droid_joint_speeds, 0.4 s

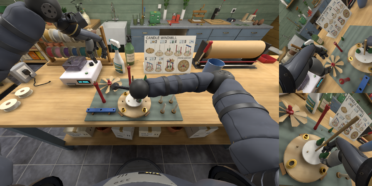R joints 83 21 -90 119 46 -102 108, 470 -16 90, 4 3 -100, 97 -23 3, 19, tips 15 28 125, 24 61 126, 6 63 125, -10 41 61, -22 40 55. L joints 94 46 -64 99 83 -84 23, 564 169 295, 0 0 -100, -86 50 0, 38, tips 15 -20 125, 24 -73 125, 6 -73 125, -10 -40 66, -21 -39 60. Torso joints 714. Base. Head -3 49. Camera 128 -3 523, 66 -3 -75, -5 -100 0

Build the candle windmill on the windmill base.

[0.27, 0.00, 0.07, 0.02, 0.30, -0.04, 0.03, 0.64, -0.001, -0.018, -0.002, 0.000, 0.030, -0.002, 0.000, 0.020, 0.000, 0.000, 0.000, 0.005, 0.000, 0.000, 0.005, -0.04, -0.52, -0.22, -0.37, -0.27, 0.20, 0.14, 0.61, 0.000, 0.000, 0.000, 0.000, 0.000, 0.000, 0.000, 0.000, 0.000, 0.000, 0.000, 0.000, 0.000, 0.000, 0.000, -0.008, 0.000, 0.000, 0.000, 0.00, 0.00]
